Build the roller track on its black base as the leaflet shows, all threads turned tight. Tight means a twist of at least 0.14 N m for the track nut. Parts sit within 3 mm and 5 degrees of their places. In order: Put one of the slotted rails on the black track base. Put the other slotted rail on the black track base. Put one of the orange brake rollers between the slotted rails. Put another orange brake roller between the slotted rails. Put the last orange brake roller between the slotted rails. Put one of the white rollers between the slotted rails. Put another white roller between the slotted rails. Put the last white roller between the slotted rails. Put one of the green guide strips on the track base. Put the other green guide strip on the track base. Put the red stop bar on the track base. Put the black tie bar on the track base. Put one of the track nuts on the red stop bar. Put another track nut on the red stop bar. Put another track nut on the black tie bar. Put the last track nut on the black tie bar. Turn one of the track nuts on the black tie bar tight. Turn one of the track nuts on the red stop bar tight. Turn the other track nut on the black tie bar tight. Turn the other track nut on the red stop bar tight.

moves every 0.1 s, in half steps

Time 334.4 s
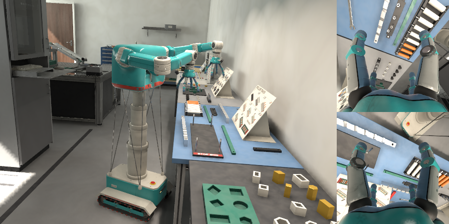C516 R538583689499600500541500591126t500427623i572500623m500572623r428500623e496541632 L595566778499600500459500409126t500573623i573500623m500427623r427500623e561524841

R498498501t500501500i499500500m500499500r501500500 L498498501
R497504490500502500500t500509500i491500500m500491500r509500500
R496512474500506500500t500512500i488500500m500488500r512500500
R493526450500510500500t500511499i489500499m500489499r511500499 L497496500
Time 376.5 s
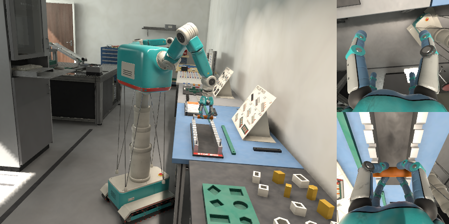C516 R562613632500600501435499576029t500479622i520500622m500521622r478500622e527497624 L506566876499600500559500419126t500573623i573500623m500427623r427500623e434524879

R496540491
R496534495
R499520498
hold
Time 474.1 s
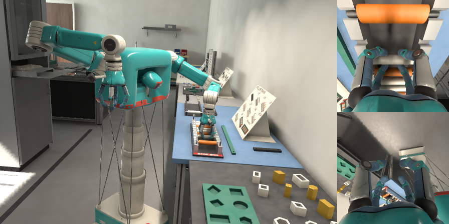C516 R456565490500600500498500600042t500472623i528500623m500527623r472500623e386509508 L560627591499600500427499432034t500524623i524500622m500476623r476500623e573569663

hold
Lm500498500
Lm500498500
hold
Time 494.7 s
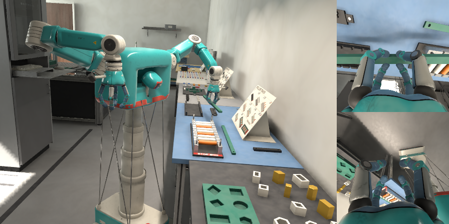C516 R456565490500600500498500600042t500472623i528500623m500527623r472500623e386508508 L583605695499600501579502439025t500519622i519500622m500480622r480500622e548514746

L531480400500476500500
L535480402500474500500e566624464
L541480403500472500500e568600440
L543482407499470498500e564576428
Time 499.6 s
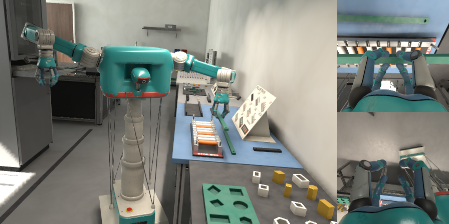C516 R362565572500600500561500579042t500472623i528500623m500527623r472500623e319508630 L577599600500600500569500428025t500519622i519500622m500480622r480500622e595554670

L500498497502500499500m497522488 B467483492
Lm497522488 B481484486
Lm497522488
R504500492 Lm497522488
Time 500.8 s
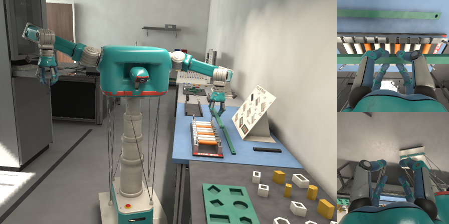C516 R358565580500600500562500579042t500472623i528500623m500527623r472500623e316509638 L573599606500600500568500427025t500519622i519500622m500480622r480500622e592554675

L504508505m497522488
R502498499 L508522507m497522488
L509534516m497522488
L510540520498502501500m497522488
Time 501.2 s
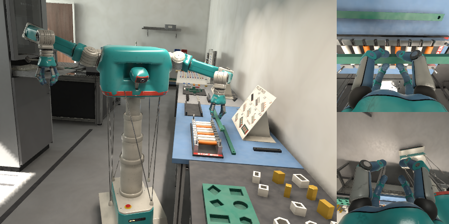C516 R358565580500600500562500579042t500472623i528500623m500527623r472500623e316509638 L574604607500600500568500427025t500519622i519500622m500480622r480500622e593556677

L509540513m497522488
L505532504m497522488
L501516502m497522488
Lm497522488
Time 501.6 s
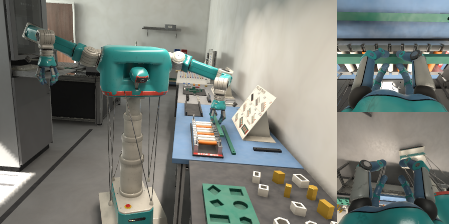C516 R358565580500600500562500579042t500472623i528500623m500527623r472500623e316509639 L576611608500600500567500426025t500519622i519500622m500480622r480500622e593559679

Lm497522488
Lm497522488
L500498500m497522488
L499500498t499484492m497522488
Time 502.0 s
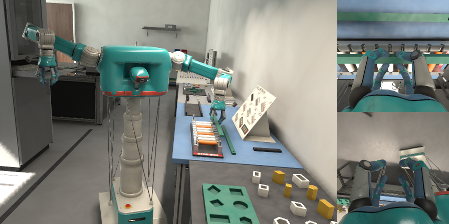C516 R358565580500600500562500579042t500472623i528500623m500527623r472500623e316509639 L576611609500600500568500426025t500519622i519500622m500480622r480500622e593559680

L500504497501502502500t499484492m497522488
L500506497t499484492m497522488
L499506498t499484492m497522488
L500506500t499484492m497522488
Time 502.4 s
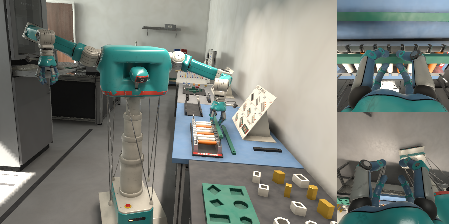C516 R358565580500600500562500579042t500472623i528500623m500527623r472500623e316509639 L576613608499600501567501426025t500519622i519500622m500480622r480500622e592560679

L500506500t499484492m497522488
L500508500t499484492m497522488
L498508501t499484492m497522488
Lt499484492m497522488
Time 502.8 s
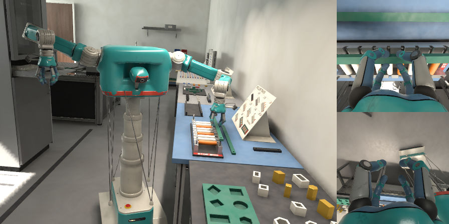C516 R358565580500600500562500579042t500472623i528500623m500527623r472500623e316509639 L576615608499600501567501426025t500519623i519500622m500480622r480500622e592561679

Lt499484492i479501489m496522488
Lt499484492m496522488
Lt499484492i479501489m496522488r524501486
Lt499484492i479501489m496522488r524501486
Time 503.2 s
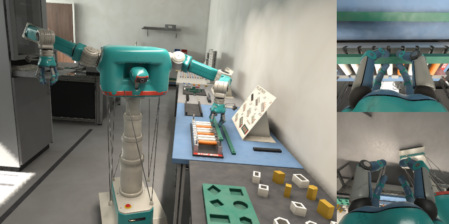C516 R358565580500600500562500579042t500472623i528500623m500527623r472500623e316509639 L576616608499600500567501426025t500519623i519500622m500480622r480500622e592561679

L500500503t499484492i479501489m496522488r524501486
L500506503t499484492i479501489m496522488r524501486
L500508503498500501500t499484492i479501489m496522488r524501486
L500508503t499484492i479501489m496522488r524501486
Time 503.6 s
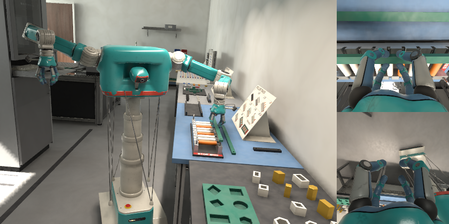C516 R358565580500600500562500579042t500472623i528500623m500527623r472500623e316509639 L576617608499600500567501426025t500519623i519500622m500480622r480500622e592561679

L501508502t499484492i479501489m496522488r524501486
L500510500t499484492i479501489m496522488r524501486
L498510501t499484492i479501489m496522488r524501486
L498508501t499484492i479501489m496522488r524501486
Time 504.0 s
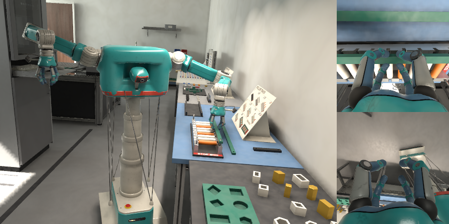C516 R358565580500600500562500579042t500472623i528500623m500527623r472500623e316509639 L576620608498600500567501426025t500519623i519500622m500480622r480500622e591562679

L500508503t499484492i479501489m496522488r524501486
L501508502t499484492i479501489m496522488r524501486
L501508502t499484492i479501489m496522488r524501486
L498508501t499484492i479501489m496522488r524501486
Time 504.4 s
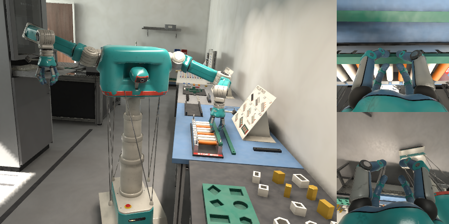C516 R358565580500600500562500579042t500472623i528500623m500527623r472500623e316509639 L576622608498600500567501426025t500519623i519500622m500480622r480500622e591563679

L498504501t499484492i479501489m496522488r525501486
Lt499484492i479501489m496522488r524501486
L501498502t499484492i479501489m496522488r524501486
Lt499484492i479501489m496522488r524501486
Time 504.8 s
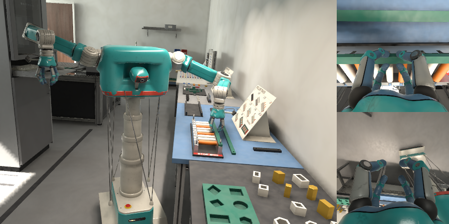C516 R358565580500600500562500579042t500472623i528500623m500527623r472500623e316509639 L576623608498600500567501426025t500519623i519500622m500480622r480500622e591564679

Lt499486493i482501491m498519490r521501489
Lt500494498i492500497m498508497r509500496
L500500503t500501500i501500500m500499500r499500500
Lt500502500i502500500m500498500r498500500
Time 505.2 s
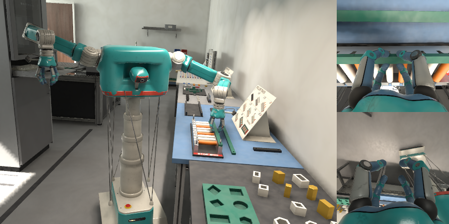C516 R358565580500600500562500579042t500472623i528500623m500527623r472500623e316509638 L576623608498600500567501426027t500520623i520500623m500479622r479500623e591564679

Lt500503500i503500500m500497500r498500500
Lt500503500i503500500m500496500r497500500
Lt500505500i505500500m500494501r495500500
Lt500505500i505500500m500493501
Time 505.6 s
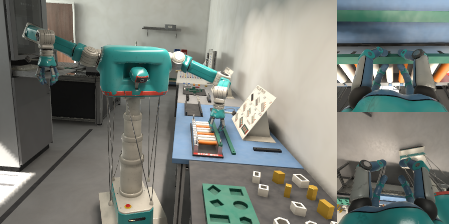C516 R358565580500600500562500579042t500472623i528500623m500527623r472500623e316509638 L576623608498600500567501426035t500524623i524500623m500476622r475500623e591564679

Lt500503500i503500500m500493502
Lm500494502
Lm500495501
Lm500501500
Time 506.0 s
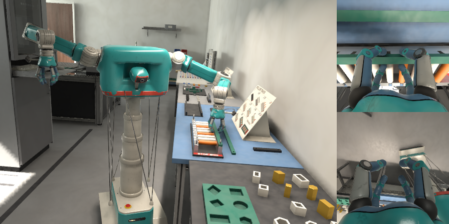C516 R358565580500600500562500579042t500472623i528500623m500527623r472500623e316509638 L576623608498600500567501426045t500527623i527500623m500469624r473500623e591564680

L500496500i500500501m500503500
L500480500m500504500
L503462500t500503500i503500500m500499500r497500500
L528458514i504500500
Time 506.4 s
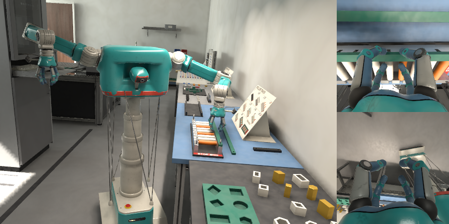C516 R358565580500600500562500579042t500472623i528500623m500527623r472500623e316509638 L576620608498600500567501426043t500528623i527500623m500471623r472500623e591562680

L560468531r497500500
L579484541500502497500i502500500
L585496542
L564510530
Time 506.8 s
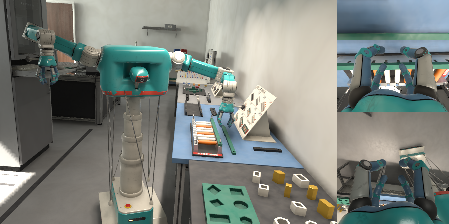C516 R358565580500600500562500579042t500472623i528500623m500527623r472500623e316509638 L591616616499600500566500425047t500530623i531500623m500469623r469500623e595557688

L535522517
L513518508
hold
hold
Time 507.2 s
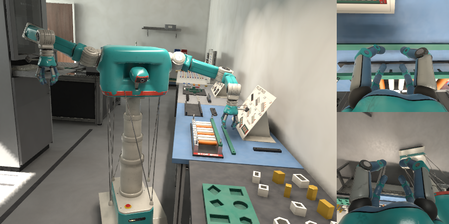C516 R358565580500600500562500579042t500472623i528500623m500527623r472500623e316509638 L596620618499600500566500425047t500530623i531500623m500469623r469500623e595557690

L500518500
L500540500
L500556500
L500560500
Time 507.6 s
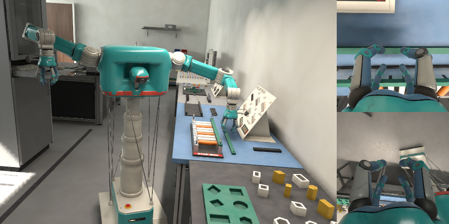C516 R358565580500600500562500579042t500472623i528500623m500527623r472500623e316509638 L596627617499600500566500425047t500530623i531500623m500469623r469500623e594561689

L498552501
L498538501
L500520500
hold
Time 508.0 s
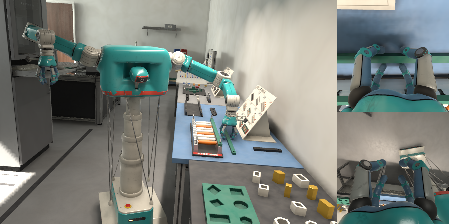C516 R358565580500600500562500579042t500472623i528500623m500527623r472500623e316509638 L596636617499600500567500425047t500530623i531500623m500469623r469500623e592565688

hold
Lt500496500i496500500m500505500r504500500
Lt500488500i488500500m500512500r512500500
Lm500512500
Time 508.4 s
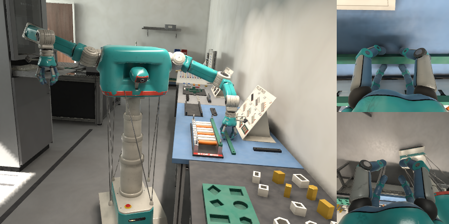C516 R358565580500600500562500579042t500472623i528500623m500527623r472500623e316509638 L596636617499600500567500425039t500526623i527500623m500473624r473500623e592565688

Lt500491496i487500495m500513495r513500495
Lt500483491i475500486m500526486r525500486
Lt500479487i471500481m500530480r530500481
Lt500478487i470500481m500531480r530500481
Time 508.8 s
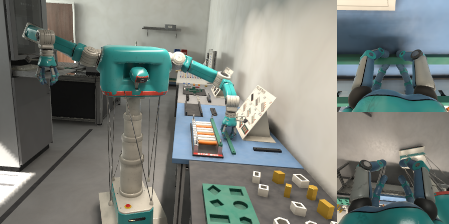C516 R358565580500600500562500579042t500472623i528500623m500527623r472500623e316509638 L596637617499600500567500425025t500519622i520500622m500480622r480500622e592565688

Lt500477486i468500478m500532477r532500478
Lm500533477
hold
hold
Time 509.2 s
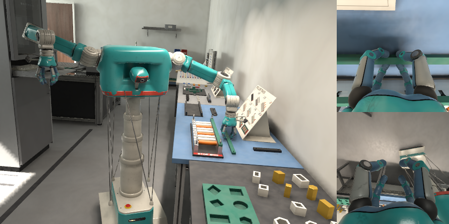C516 R358565580500600500562500579042t500472623i528500623m500527623r472500623e316509638 L596637617499600500567500425025t500519621i519500622m500480622r480500622e592565688

L498476501
L498452501
L501426502
L500408500
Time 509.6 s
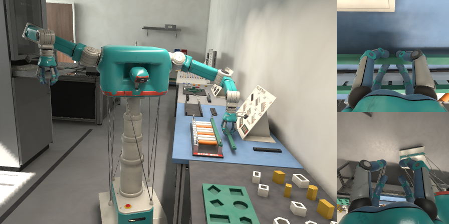C516 R358565580500600500562500579042t500472623i528500623m500527623r472500623e316509638 L596628618500600500566500425025t500519621i519500622m500480622r480500622e594561689

L499396498
L492396499
L466414498
L438438493
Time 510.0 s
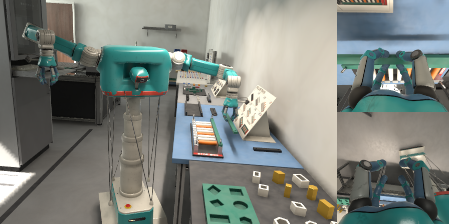C516 R358565580500600500562500579042t500472623i528500623m500527623r472500623e316509638 L593607617500600500566500425024t500519621i519500622m500480622r480500622e596551690

L414470491
L400494489
L395504488
L396504487501498502500
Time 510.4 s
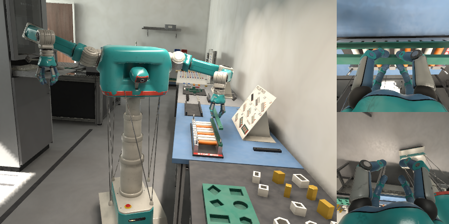C516 R358565580500600500562500579042t500472623i528500623m500527623r472500623e316509638 L573604615500600500566500425024t500519621i519500622m500480622r480500622e595554684

L396504487
L399506490
L411510490
L431516494
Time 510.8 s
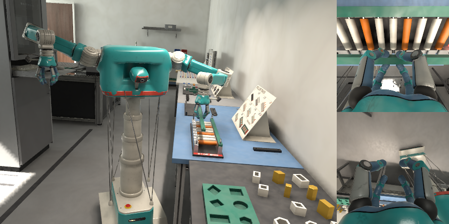C516 R358565580500600500562500579042t500472623i528500623m500527623r472500623e316509638 L552606612500600500567500426024t500519621i519500622m500480622r480500622e590560674

L459524498
L483528500
L496518501
hold
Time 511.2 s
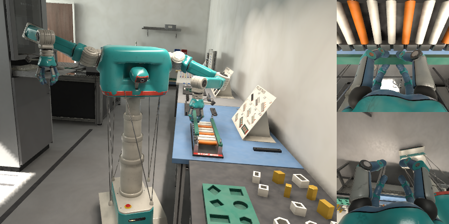C516 R359565580500600500562500579042t500472623i528500623m500527623r472500623e316509638 L546612612500600500567500426024t500519621i519500622m500480622r480500622e588564671

hold
L501498502
hold
L502500503
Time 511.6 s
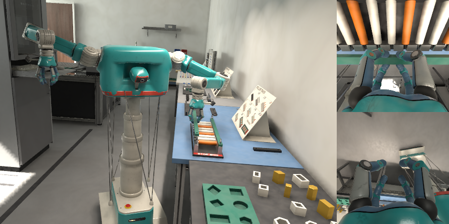C516 R358565580500600500562500579042t500472623i528500623m500527623r472500623e316509638 L547612612500600500567500426024t500519621i519500622m500480622r480500622e588564671

L502504503
L502506503
L502506503501500502500
L501508502
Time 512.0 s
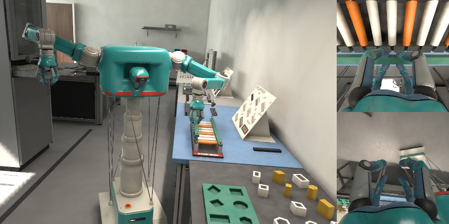C516 R358565580500600500562500579042t500472623i528500623m500527623r472500623e316509638 L547614612499600500567501426024t500519621i519500622m500480622r480500622e588565672

L501508502
L498508501
L500506500
L500502500
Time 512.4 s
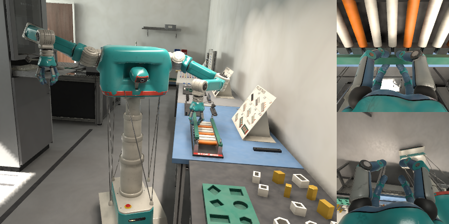C516 R358565580500600500562500579042t500472623i528500623m500527623r472500623e316509638 L547616612499600501567501426025t500519621i519500622m500480622r480500622e588566672

hold
hold
L498500501
L498504501
L498508501
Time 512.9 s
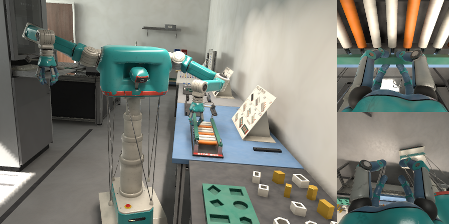C516 R358565580500600500562500579042t500472623i528500623m500527623r472500623e316509638 L547617612499600501567501426025t500519621i519500622m500480622r480500622e588566672

L498508501
L500508503
L500508503
L500510500
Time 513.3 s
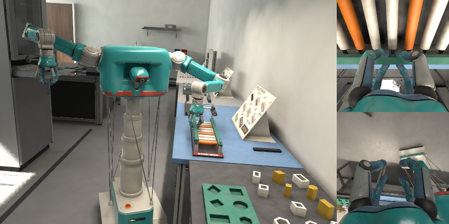C516 R358565580500600500562500579042t500472623i528500623m500527623r472500623e316509638 L547620612499600501567501426025t500519621i519500622m500480622r480500622e587567673

L500510500
L498508501
L498508501
L500508500
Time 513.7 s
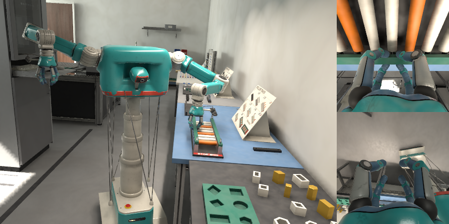C516 R358565580500600500562500579042t500472623i528500623m500527623r472500623e316509638 L547622612499600501567501426025t500519621i519500622m500480622r480500622e587568673

L501508502
L500506503
hold
hold
Lt500483491i475501485m500527484r526501485
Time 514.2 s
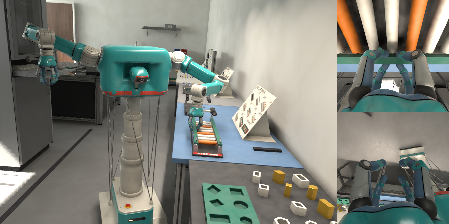C516 R358565580500600500562500579042t500472623i528500623m500527623r472500623e316509638 L547624612499600501567501426025t500519621i519500622m500480622r480500622e587569673

L500500500t500494497i491500496m500510496r510500496
Lt500501500i501500500m500499500r499500500
Lt500502500i502500500m500498500r498500500
Lt500503500i503500500m500497500r497500500
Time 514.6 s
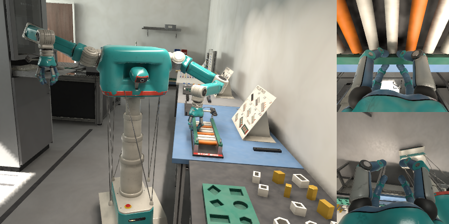C516 R358565580500600500562500579042t500472623i528500623m500527623r472500623e316509638 L547624612499600501567501426029t500521622i521500622m500478622r478500622e587569673

hold
L498496501i502500500m500498500r498500500
L498478501t500501500
L502454503t500503500i504500500m500496500r496500500
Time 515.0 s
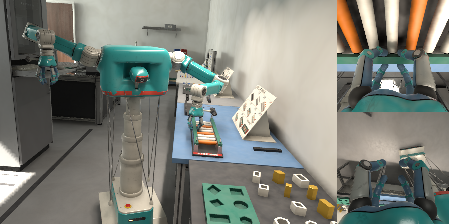C516 R358565580500600500562500579042t500472623i528500623m500527623r472500623e316509638 L547622612499600501567501426034t500523622i524500622m500476622r476500622e587569673

L511434515500496500500t500510501i510500501m500490501r491500501
L519426533501490502500t500510501i510500501r491500501
L535446558500482503500r493500501
L549474581500474503500t500504500m500496500
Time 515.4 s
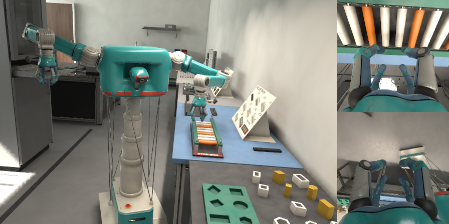C516 R358565580500600500562500579042t500472623i528500623m500527623r472500623e316509638 L551610619498600500572502431052t500533623i533500623m500467623r467500623e592561680

L556488590501470502500i502500500r498500500
L557490592500470500500e522450608
L554492592500472500500r499500500
L556492593501472502500
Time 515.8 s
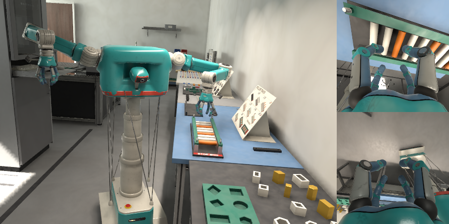C516 R358565580500600500562500579042t500472623i528500623m500527623r472500623e316509638 L563608638498600499586502448056t500535623i534500623m500465623r466500623e597550703

L556492593501470502500
L553492593500470503500
L546494587498474501500
L545494581500476500500e445326503
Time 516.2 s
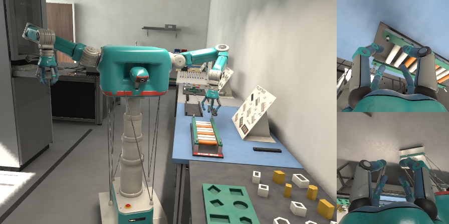C516 R358565580500600500562500579042t500472623i528500623m500527623r472500623e316509638 L574607658496600499595503468056t500535623i535500623m500465623r465500623e593518720

L544492584500474500500e436354487
L549492591499470498500e436386490
L548492596497470500500
L546494600497470500500
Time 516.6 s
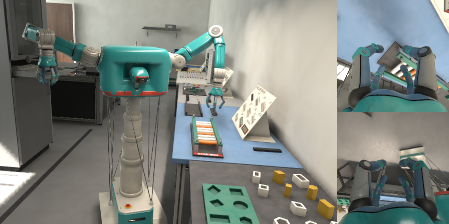C516 R358565580500600500562500579042t500472623i528500623m500527623r472500623e316509638 L583607677496600498599504488056t500535623i535500623m500465623r465500623e579492718

L545496599500470500500
L542498601500470500500
L542498601500470500500
L541498604500470500500
